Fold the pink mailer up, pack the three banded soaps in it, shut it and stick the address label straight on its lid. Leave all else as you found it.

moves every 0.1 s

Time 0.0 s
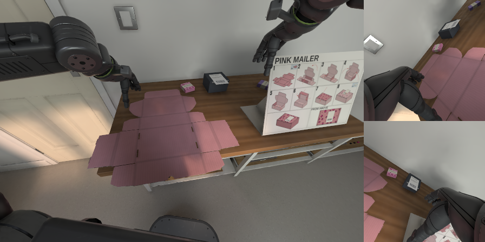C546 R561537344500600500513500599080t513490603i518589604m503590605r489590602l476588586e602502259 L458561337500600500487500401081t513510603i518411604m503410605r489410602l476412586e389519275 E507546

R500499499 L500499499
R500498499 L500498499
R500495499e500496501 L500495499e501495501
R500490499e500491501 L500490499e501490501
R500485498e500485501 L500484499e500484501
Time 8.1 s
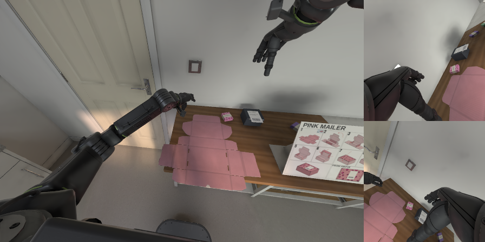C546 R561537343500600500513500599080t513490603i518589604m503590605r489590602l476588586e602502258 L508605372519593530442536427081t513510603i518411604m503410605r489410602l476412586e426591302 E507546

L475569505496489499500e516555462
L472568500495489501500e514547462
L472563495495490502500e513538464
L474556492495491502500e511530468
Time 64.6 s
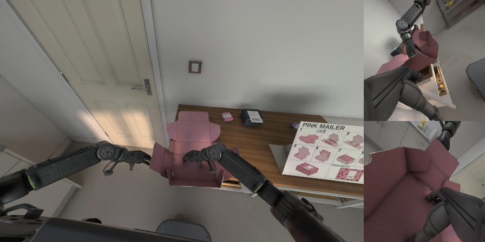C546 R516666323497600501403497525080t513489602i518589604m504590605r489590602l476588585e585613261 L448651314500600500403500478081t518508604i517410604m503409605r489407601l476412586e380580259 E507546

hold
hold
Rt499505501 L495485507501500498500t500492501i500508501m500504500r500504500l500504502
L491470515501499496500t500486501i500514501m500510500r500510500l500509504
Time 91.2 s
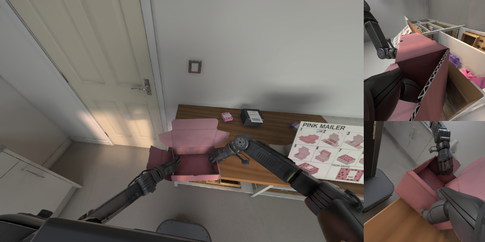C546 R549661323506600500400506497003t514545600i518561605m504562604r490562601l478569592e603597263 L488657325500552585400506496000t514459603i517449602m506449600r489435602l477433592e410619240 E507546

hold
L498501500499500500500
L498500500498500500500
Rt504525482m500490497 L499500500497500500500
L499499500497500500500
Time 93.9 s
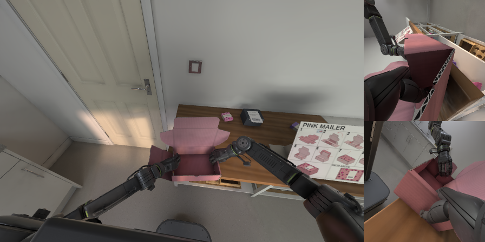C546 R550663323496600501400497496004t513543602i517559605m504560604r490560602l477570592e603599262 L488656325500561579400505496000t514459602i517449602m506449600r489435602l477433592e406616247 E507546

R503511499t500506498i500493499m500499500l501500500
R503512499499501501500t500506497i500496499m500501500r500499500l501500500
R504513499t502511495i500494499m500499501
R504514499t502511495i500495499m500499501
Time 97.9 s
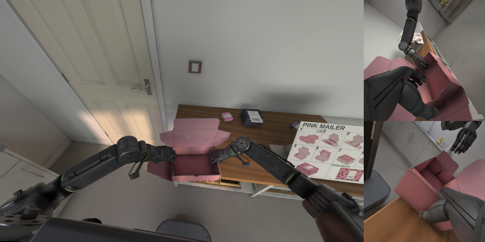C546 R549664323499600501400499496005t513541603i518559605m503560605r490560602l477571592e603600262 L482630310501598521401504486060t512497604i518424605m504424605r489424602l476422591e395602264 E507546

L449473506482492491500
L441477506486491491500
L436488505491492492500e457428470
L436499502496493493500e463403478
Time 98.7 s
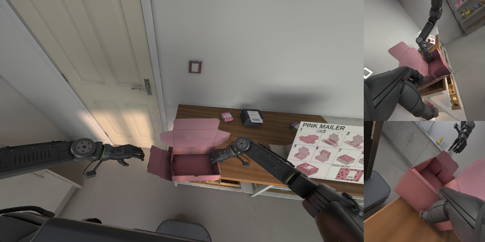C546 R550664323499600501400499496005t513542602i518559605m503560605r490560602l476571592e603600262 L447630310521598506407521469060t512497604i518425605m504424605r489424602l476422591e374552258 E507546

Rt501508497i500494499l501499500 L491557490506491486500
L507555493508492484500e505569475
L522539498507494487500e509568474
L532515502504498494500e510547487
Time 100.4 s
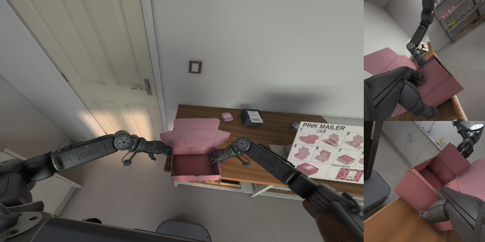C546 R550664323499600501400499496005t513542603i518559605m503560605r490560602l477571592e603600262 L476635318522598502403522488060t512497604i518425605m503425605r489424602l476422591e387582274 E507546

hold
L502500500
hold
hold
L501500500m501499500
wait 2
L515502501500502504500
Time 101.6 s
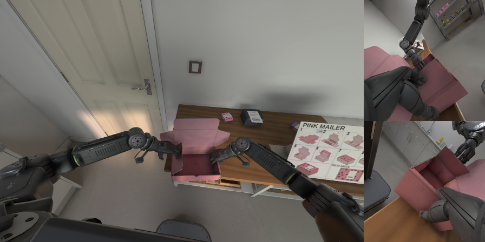C546 R550664323499600501400499496005t513541603i518559605m503560605r490560602l477571592e603600262 L487639319512599500401512493059t512497604i518427605m504425605r489424602l476422591e396589282 E507546

L526529501500500512500i500497500
L515534500500500509500m499497500
L505535499
L496532499
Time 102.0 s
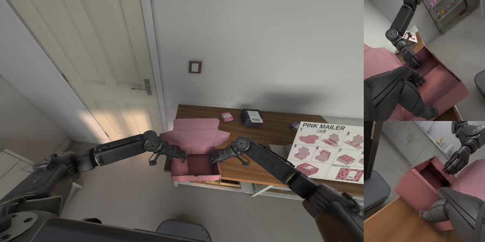C546 R549664323499600501400499496005t513541603i518559605m503560605r490560602l477571592e603600262 L493650319501600499400501493060t512497604i518424605m503424605r489424602l476422591e405595286 E507546

L491529499m500498500
L486525501500501504500
L484522502500502507500i500501500
L488514502500502507500m500501500
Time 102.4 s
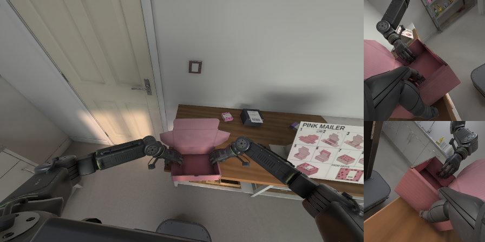C546 R550664323499600501400499496005t513541603i518559605m503560605r490560602l477571592e603600262 L489659319497600499400497495062t512497604i518423605m503422605r489423602l476422591e405597285 E507546

hold
R502506498 Lm501502500r500501500
Lm501502500
Lm500503500
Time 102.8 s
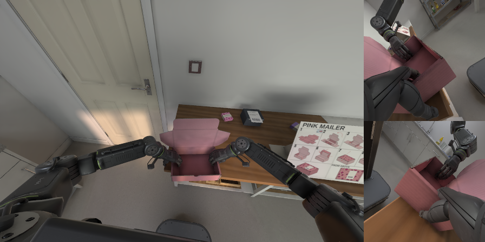C546 R549664323499600501400499496005t513541603i518559605m503560605r490560602l477571592e603600262 L487661320494600499400494496061t512497604i518423605m504423605r489424602l476422591e405597285 E507546

Lt500497500m500501500r500503500l500505501
Lt500495500m499500500r500505500l500508501
Lt500495500r501500500
Lt500495500r500499500l500505500
Lt500495500l500502500
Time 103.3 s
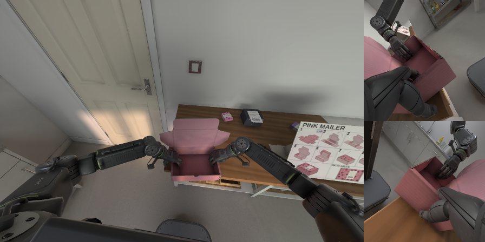C546 R549664323499600501400499496005t513541603i518559605m503560605r490560602l477571592e603600262 L487661320494600499400494496056t513492604i518424605m503423605r490424602l476430592e405597285 E507546

Rt501509496i499494499l501499500 Lt500496500m501500500l501500500
Lt500496500
Lt500496500
hold
Lt500497500
Lt500497500
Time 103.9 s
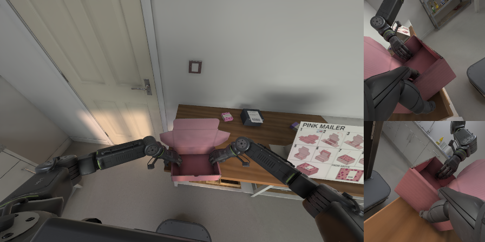C546 R549664323499600501400499496005t513542603i517559605m503560605r490560602l477570592e603599262 L487661320494600499400494496048t513484604i518424605m504423605r489424602l477430592e405597285 E507546

Lt500497500
Lt500497500
hold
Lt500497500
hold
Lt500498500
Lt500498500
Lt500498500
Lt500498500
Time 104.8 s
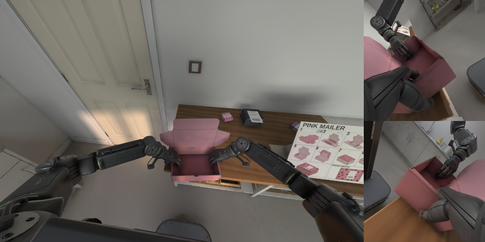C546 R549664323499600501400499496005t513542603i517559605m503560605r490560602l477570592e603599262 L487661320494600499400494495042t513478605i518424605m504423605r489424602l477430592e405597285 E507546

Lt500498500
Lt499498500
Rt502509496l499499500 Lt499498500
Lt500498500
Lt500498500
hold
Lt500499500
Lt500499500
Lt500499500
Lt500499500
Lt501493497i500507500m500503500r500502500l500498500
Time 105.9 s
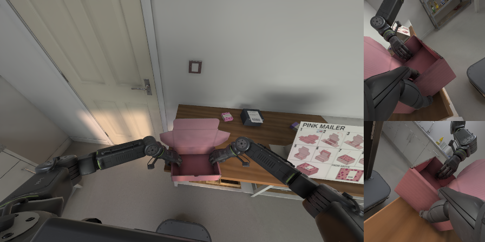C546 R549664323499600501400499496005t513542603i517559605m503560605r490560602l476570592e603600262 L487661320494600499400494495038t513474604i518424605m504423605r489424602l477430592e405597285 E507546

Rl501499500 Lt503477490i499517500m500508500r500504500
Lt505465478i499526497m500513498r501506500l500499500
Lt505469478i499525496m500512498r501507500l500502501
Lt505469478i500527494m500512498r500507500l500503501
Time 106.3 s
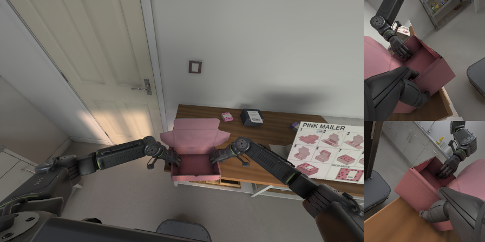C546 R550664323499600501400499496005t513542603i517559605m503560605r490560602l477569592e603600262 L487661320494600499400494495021t514463601i517430605m504429605r490428602l477428592e405597285 E507546

Lt505469479r500507499
Lt505469478i499525493m500510498r500506499
Lt505468478i499522494m500508499r500506499
Rl500499500 Lm500506499r500506500
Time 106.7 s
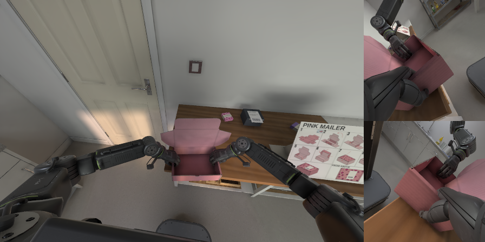C546 R550664323499600501400499497005t513541603i517559605m503560605r490559602l477569592e603599262 L486661320494600499400494495004t514457599i517441604m504440603r490437601l477430593e405597285 E507546

Lt505470479i500518495m500506499r500505500
Ri501495499 Lt506470478i499518494r500505500
Lt506470477
Lm500506498r500505499
Rt501511495l500499500 Lr500504499
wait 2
Rt502510496
hold
Rt502511495
Lt505470477
hold
Rt501510496
hold
Rt502511495
Rl501499500
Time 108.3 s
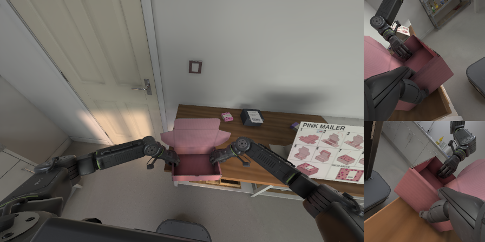C546 R550664323499600501400499497005t513541603i518558605m503559605r490559602l477567591e603599262 L486661320493600499400493496004t513457601i517441605m503440604r489440602l477431593e405597285 E507546

Lt506471478
Ri499495499
hold
L504500500500499499500t504474482i501516495m500505498l500499500
L503503500500499495500t503480488i501512497m500503499r500503499
Rl499500500 L502506499500500492500t502487493i500507498m500501499r500502499l500498500
L501508499501500491500t501490495i500504499m500499500
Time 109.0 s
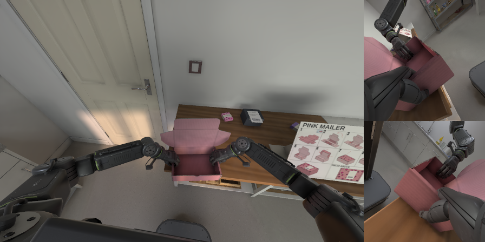C546 R550664323499600501400499497005t513541603i517558605m503559605r490559602l477567591e603599262 L486662320500600499400500495005t513458601i518442605m503440604r489440601l477428593e404597284 E507546

L501510499501500492500t500493497i500502500m500498500r500501500l500498499
Rl501499500 L501511499t500494498i500501500m500498500
L501511500t501495498i500499500m500498501
L500511500499499499500t501493497l500502500
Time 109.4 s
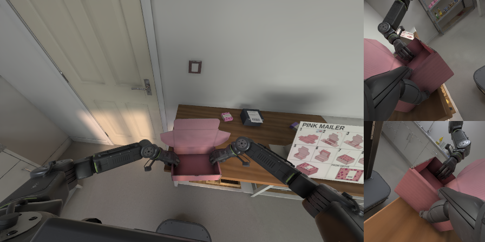C546 R550664323499600501400499497005t513541603i517559605m503560605r490559602l477567591e603600263 L486664320505600501400505496009t513461602i518441605m503438604r489441602l477427591e403598282 E507546

Ri500494499 L500512499t502491496i500501499r500499500
L499513499t501492496m500499500
L499514499t501492497l500502500
Lr500501500
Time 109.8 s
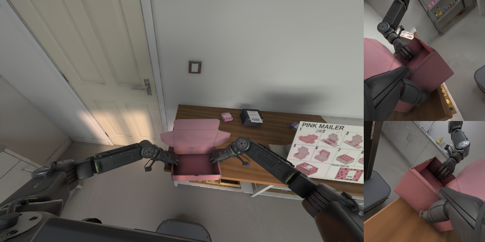C546 R550664324499600501400499497005t512541603i517559605m503560605r490559602l477567591e602600263 L487665321505600502400505496010t513462602i518443604m503437604r489440602l476429591e403599282 E507546

L499513499t501492497i500500501r500501500
Ll501502500
Lr500499500
Ll501502500
Rl499500500 L499511499t501492497l500502500
R500503499 L499506499498499503500r500501500
R500501500 L500500500498499505500r500501500l500502501
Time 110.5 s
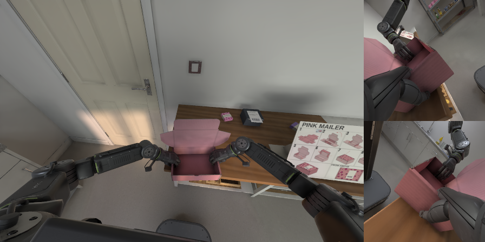C546 R550664323499600501400499497005t512541603i517559605m503560605r490559602l476567591e602600263 L487665321504600502400505496010t513462603i518442605m503436604r489440602l476432591e403599283 E507546

R500501502499501499500 L501499503498500504500t501491497i500501500m500501500l500502500
R501501505499502499500t502511495l501499501 L502499509498501502500
R502501510500504499500 L503500518499503501500t501491497i500502499m500502500
R503501515500505500500 L504500526499504500500i499503499l500501500
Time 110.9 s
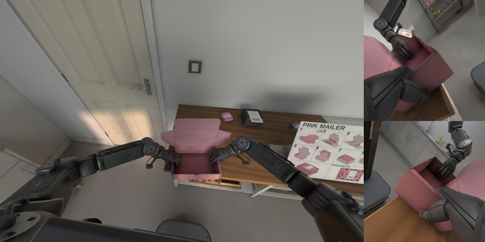C546 R550664324500600500400500498005t513541603i517559605m503560605r490559602l477567592e602599263 L487664323501600500400501498009t513461603i518442605m503438604r489441602l476434591e406598284 E507546

R503501520500507500500l500502500 L504500533499505500500t501491496r500501500l500502500
R503501523500507500500 L505500537500506500500i500504499m500501500
R503501522500507499500 L504500538500506500500t501490496
R502501520500507499500 L504500534500506500500
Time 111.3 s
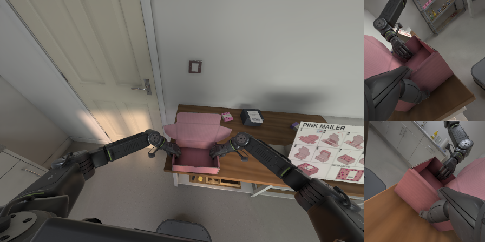C546 R551664331499600500400499505005t513541603i517559605m503560605r490559602l477568592e599599266 L488664333500600500400500504008t513461603i518443604m503439604r489441602l476435591e413599290 E507546

R502501515500506500500 L504500526500504500500l500501500
R501502511500504500500 L503500518500503500500
Rl500501500 L502500509
R500501502 Lt501489496
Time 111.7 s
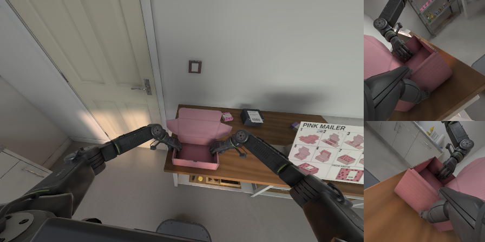C546 R552664336499600501401499511005t513541603i517559605m503560605r490559602l477569592e597599269 L489664342500600499401500510007t513461603i518443604m503439604r489441602l476436591e420598294 E507546

hold
hold
hold
R500500499500500500500
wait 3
R500499499
hold
Lt502489495
hold
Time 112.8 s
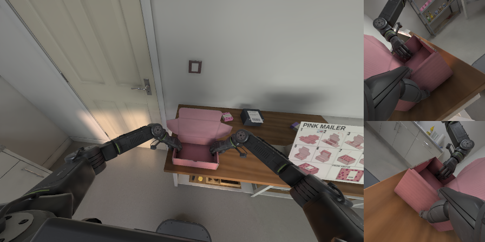C546 R552664336500600501401499511006t513541603i517559605m503560605r490559602l477570592e597599268 L489664342500600500401500510008t513461604i518442605m503439604r489441602l476436591e420598294 E507546

Rt501508497i500496499m500499500 Lt501492497i500502500
Rt500502499i500499500m500499500 Lt500498499i500501500
Rt500499500i500501500m500501500r500501500l500501500 Lt500501500i500499500m500499500r500499500l500499500
Rt500499500i500501500m500502500r500502500 Lt500501500i500499500m500498500r500498500l500498500
Rt500498500i500502500m500503500r500503500 Lt500502500i500498500m500497500r500497500l500497500
R500500499t500498500i500502500m500503500r500503500l500503500 Lt500502500i500497500m500497500r500497500l500497500
Rt500491500i500506500m500506500r500506500l500504500 Lt500509500i500493500m500494500r500494500l501496500
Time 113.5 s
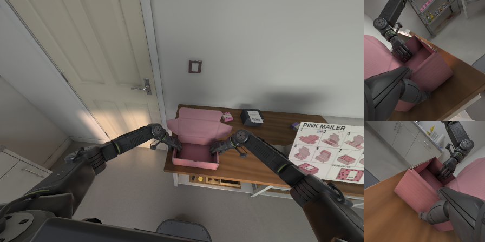C546 R552664336499600501401499511011t513538603i517562605m503563605r490562602l477572592e597599268 L489664342500600500401500510013t513463604i518440605m503436604r489438602l476433591e420598294 E507546

Rt500479501i500511500m500511500r500511500l500509497 Lt500521501i500488501m500489501r500489500l500489499
Rt500476501i500512500m500512500r500512500l500512495 Lt500523501i500488501m500488501r500489500l500487498
Rt500482501i500507500m500507500r500507500l500512494 Lt500517500i500493500m500493500r500494500l500489497
Rt500490500i500501500m500501500r500501500l500510494 Li500499500m500499500r500499500l501495498
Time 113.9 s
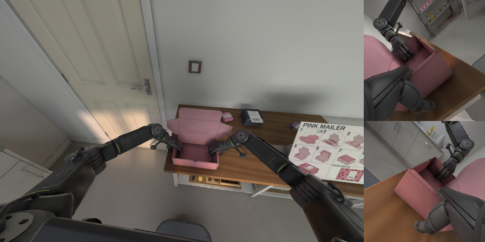C546 R552664336500600501401499511046t512515605i517574605m503575605r490574602l477584588e597599268 L489664342500600500400500510048t512486605i518427606m503424605r489427602l477419589e420598294 E507546

Ri500497500m500497500r500497500l500506496 Lt500504500i500502500m500503500r500502500
Ri500496500m500496500r500496500 Li500503500m500504500r500504500l501501500
Ri500496500m500496500r500496500 Li500504500m500504500r500504500l500504501
Ri500497500m500496500r500497500l499502499 Lm500504500l500505502
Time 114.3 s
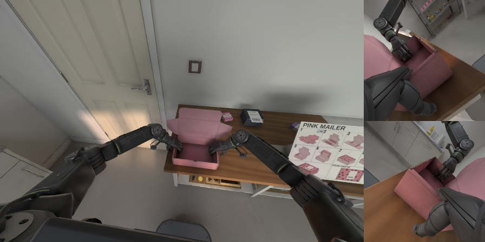C546 R552664336499600501401499511047t513511604i517570605m503571605r490571602l477588586e597599268 L489664342500600500400500510048t512490605i518430606m503428605r489430602l477420589e420598294 E507546

Lm500504500l500503501
R499495498l499501500 L500495499l500503501
R498479493500502500500l500499501 L499477497l500501500
R498460489500503500500l500497502 L498457495500501500500
